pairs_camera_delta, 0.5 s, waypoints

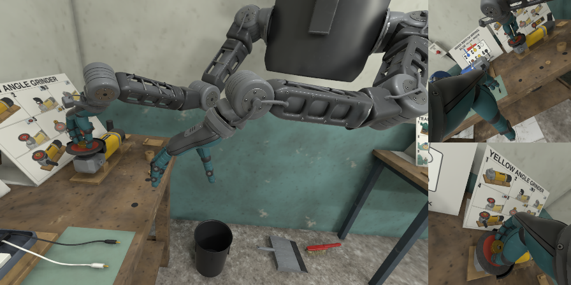R -399 -3 603, -14 89 44, -85 -33 41, 33, tips 13 20 125, 24 67 125, 6 70 126, -10 40 66. L -63 76 440, -10 90 43, 99 7 8, 96, tips 15 12 123, 21 -106 124, 4 -106 125, -13 -107 122. Base. Camera 427, 10 -90 -43

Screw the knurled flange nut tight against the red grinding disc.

R: position x=+0 y=+4 z=+3 rotation rx=-1.2 ry=+14.0 rz=+7.0 grip=-18 thumb thumb_x=+3 thumb_y=+19 thumb_z=-5 index index_x=-2 index_y=-9 index_z=-2 middle middle_x=+0 middle_y=-7 middle_z=-3 ring ring_x=+0 ring_y=+0 ring_z=-1 | L: position x=+1 y=+0 z=+0 | base forward=+0 left=+0 turn_left=+0.0
